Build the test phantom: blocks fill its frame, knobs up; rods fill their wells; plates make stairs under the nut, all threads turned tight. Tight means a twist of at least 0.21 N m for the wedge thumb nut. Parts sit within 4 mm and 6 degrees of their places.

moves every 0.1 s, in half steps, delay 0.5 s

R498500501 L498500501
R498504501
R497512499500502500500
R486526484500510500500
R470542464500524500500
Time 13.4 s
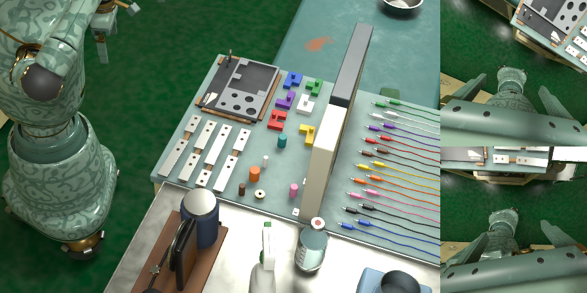C549 R437768567500600500492500400110e406748512 L470772638500600500491500400110e445739703

R456540443500536500500
R445524430500546500500
R449510442501540502500
R466502465501526502500 L498498501
R486498484498512501500
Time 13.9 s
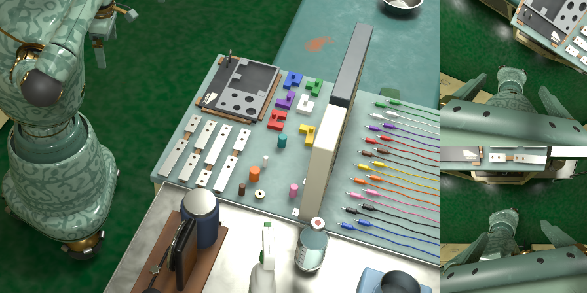C549 R434774564500600500483500401110e404753507 L470772638500600500491500400110e445739703

R496498495498504501500
hold
hold
hold
hold
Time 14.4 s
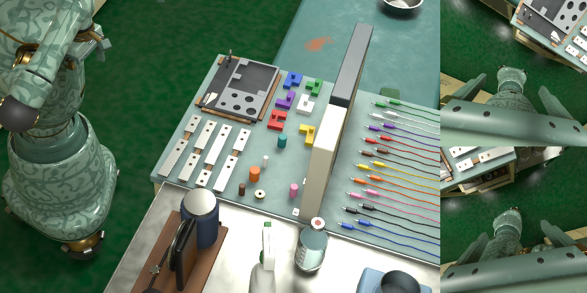C549 R424778551500600500456500410110e391761499 L470772638500600500491500400110e445739703

R498498501
R496498501
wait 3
B501499500
B502498498
B505496497
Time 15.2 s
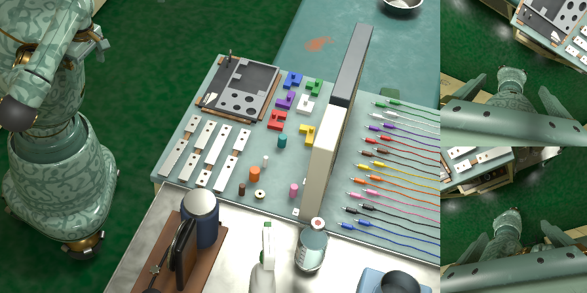C549 R424778551500600500455500411110e391761499 L470772638500600500491500400110e445739703

B508494495
B510492493
B512490492
B514488491
B516486489
B518484488
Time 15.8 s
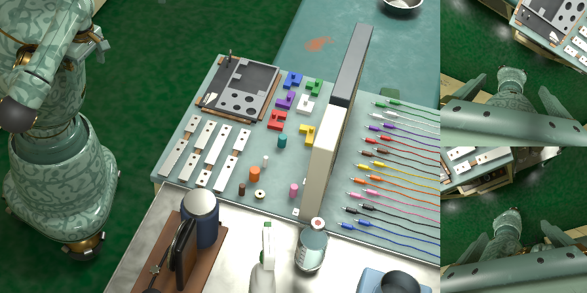C549 R425778549500600500454500411110e392761497 L472772635500600500490500401110e447739700

B520483487
B521482485
B523480484
B524479484
B525479484
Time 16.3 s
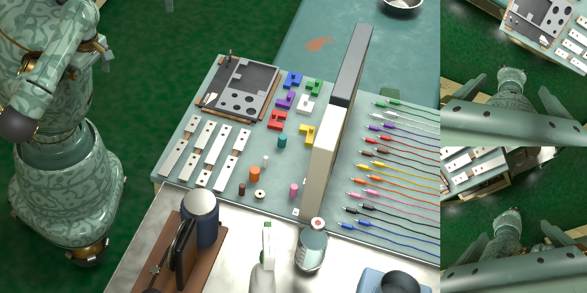C549 R429778539500600500451500413110e394761488 L479772623500600500486500401110e457739689

B525479483
B525478483
B526477482
B526477482
B526477482
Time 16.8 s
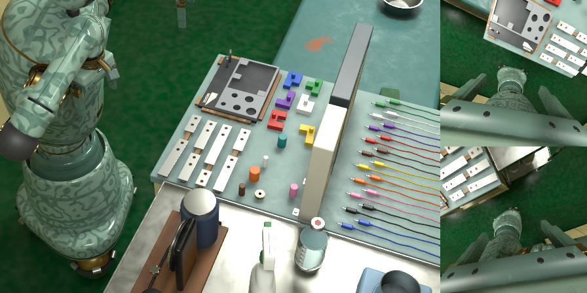C549 R435778522500600500446500416110e397761474 L490772604500600500480500402110e472739671

B525478483
R498498501 B524479484
B524480485
B523481485
B521482485
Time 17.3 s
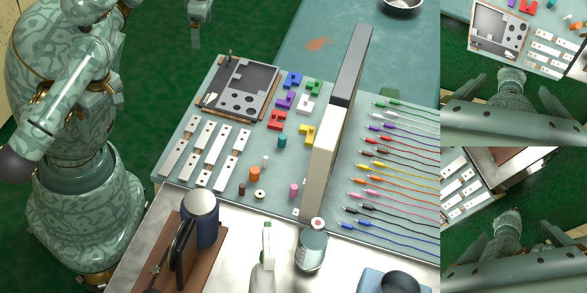C549 R440778503500600500440500420110e399761458 L501772581500600500473500404110e487739649

B520483486
B518484488
B516486489
B514488491
B512490492
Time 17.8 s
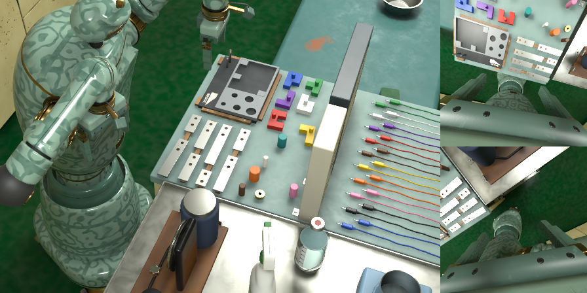C549 R444778486500600500436500423110e400761444 L509772560500600500468500405110e499739629

B510492493
B507494495
B505495497
hold
hold
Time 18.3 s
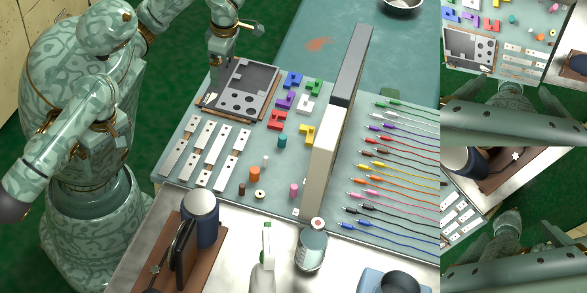C549 R446778475500600500433500426110e400761434 L514772546500600500464500407110e507739616

hold
E503501
E521509
E550523
E584538
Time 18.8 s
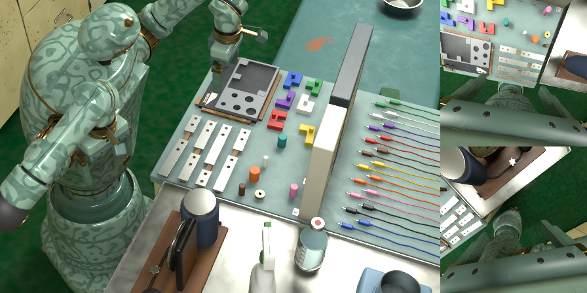C549 R446778472500600500432500427110e400761431 L515772542500600500463500407110e509739612

E608549
E617553
E606548
E578535
hold
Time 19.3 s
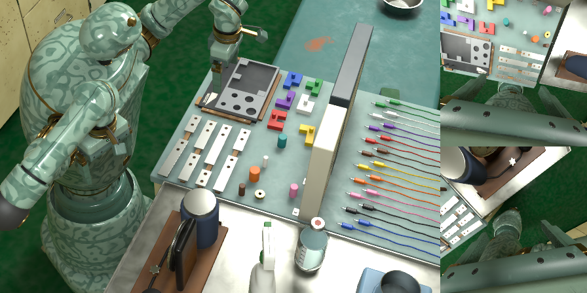C549 R446778472500600500432500427110e400761431 L515772543500600500463500407110e509739612

hold
hold
hold
hold
hold
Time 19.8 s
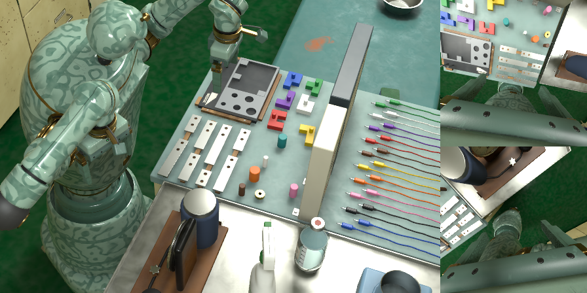C549 R446778472500600500432500427110e400761431 L515772543500600500463500407110e509739612

hold
L504508504
L511524509500500500460
L532552522500500500460
L552576536500500500460
L567592547500500500460
L576598554500498500462
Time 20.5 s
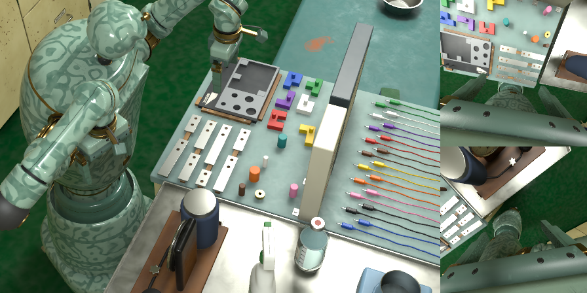C549 R446778472500600500432500427110e400761431 L515772543500600500463500407110e509739612

L578600556
L576598554
L578600554
L574598552
L565596545
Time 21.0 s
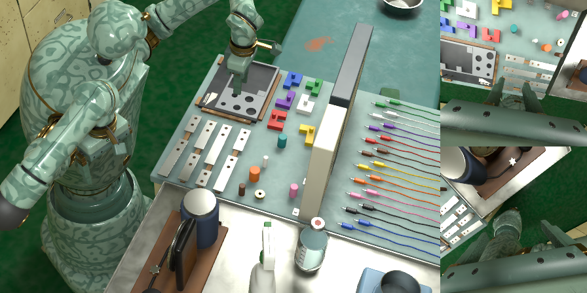C549 R446778472500600500432500427110e400761431 L530793553500600500464500407030e518752624

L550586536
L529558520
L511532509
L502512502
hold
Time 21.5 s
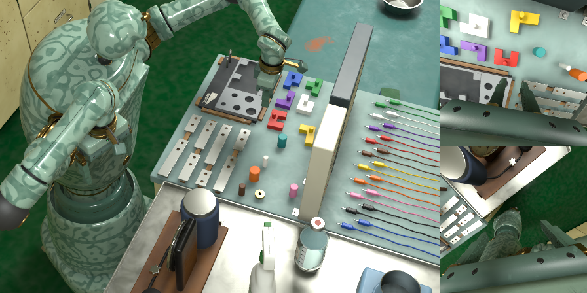C549 R446778472500600500432500427110e400761431 L550821567499600500464499407030e524767635

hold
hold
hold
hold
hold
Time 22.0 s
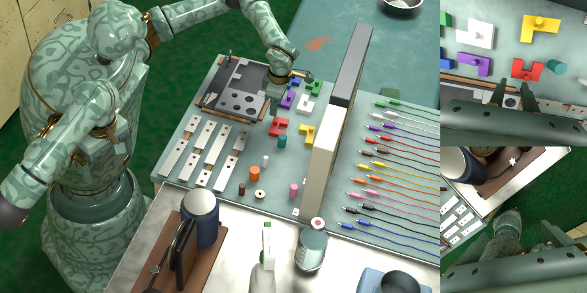C549 R446778472500600500432500427110e400761431 L554830569500600500464500407030e525772637

hold
hold
L499496488
L500494476
L502496468
L502500466
L500506476
L499508490
L500506500
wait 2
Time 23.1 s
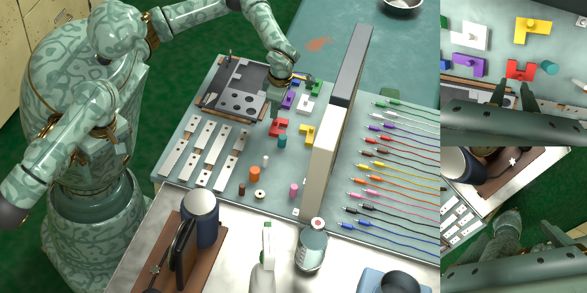C549 R446778472500600500432500427110e400761431 L554829564500600500464500407030e526772631

hold
hold
L500506502500498498500
L500516502
L498524500
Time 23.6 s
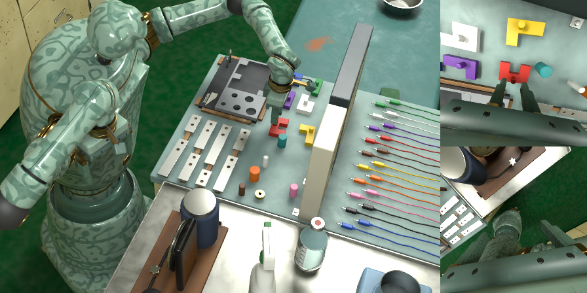C549 R446778472500600500432500427110e400761431 L554831562500600500464500407030e527773630

L498524500
L500518500
L500512502
hold
L498502500498500500470
hold
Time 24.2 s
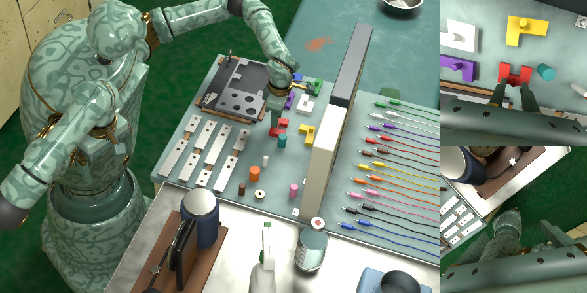C549 R446778472500600500432500427110e400761431 L554835562500600500465500406030e527775630

hold
hold
L500498502
L500490502
L500478500
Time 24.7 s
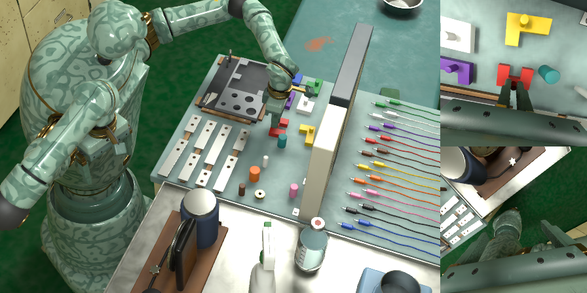C549 R446778472500600500432500427110e400761431 L554837562500600499465499406011e527776630

L498454500
L498436502
L498438506500496500500
L495458514500488500500
L492478533500468500500
L488492551500450500500
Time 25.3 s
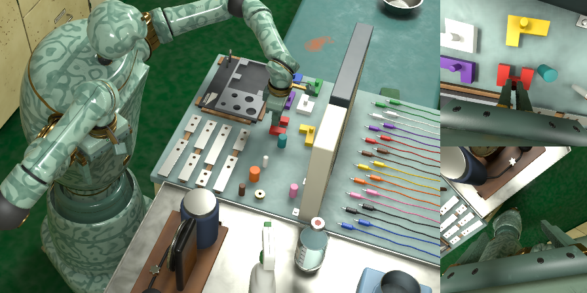C549 R446778472500600500432500427110e400761431 L554832562500600499465499406011e527773630

L485498567500438500500
L483500575502430502500
L480500577502428502500
L480500579500426500500
L480500579500426500500
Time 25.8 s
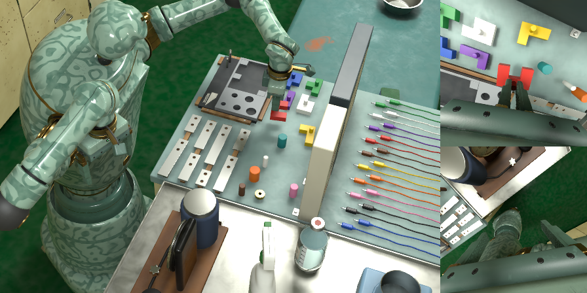C549 R446778472500600500432500427110e400761431 L553823569501600499487499401011e524769637

L482500579500426500500
L483500575502426502500
L483502569502432502500
L486512555500446500500
L489522541500462500500
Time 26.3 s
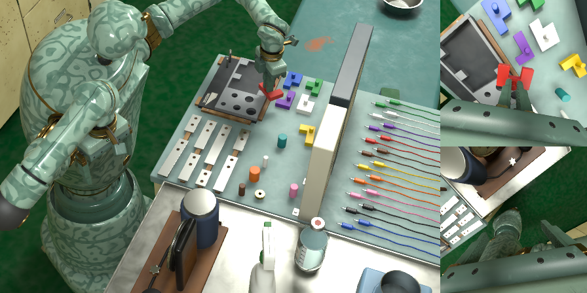C549 R446778472500600500432500427110e400761431 L548823590501600499552499415011e516773656

L494524522502480500500
L500518506
L500508500500498500500
hold
hold
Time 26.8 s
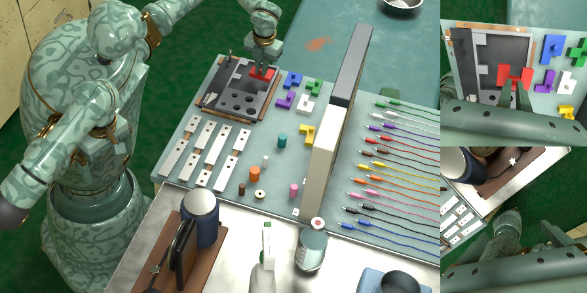C549 R446778472500600500432500427110e400761431 L544826607500600500590500456011e507779669

hold
hold
hold
hold
L500500502
